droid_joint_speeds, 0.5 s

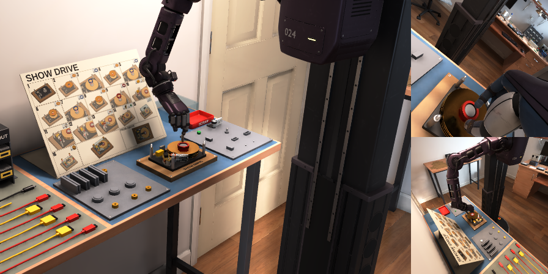R joints -13 83 -58 78 -32 51 26, 117 -427 92, -5 2 -100, -14 99 2, 11, tips 13 23 104, 13 56 105, 5 37 62, -8 34 55, -18 33 50. Torso joints 915. Base. Camera 1024 763 754, -59 -69 -41, -78 63 6

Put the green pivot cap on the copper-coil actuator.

[-0.17, 0.04, -0.17, -0.05, -0.64, -0.06, -0.88, 0.86, 0.000, 0.000, 0.000, 0.000, 0.000, 0.000, 0.000, 0.000, 0.000, 0.000, 0.000, 0.000, 0.000, 0.000, 0.000, 0.000, 0.000, 0.000, 0.000]
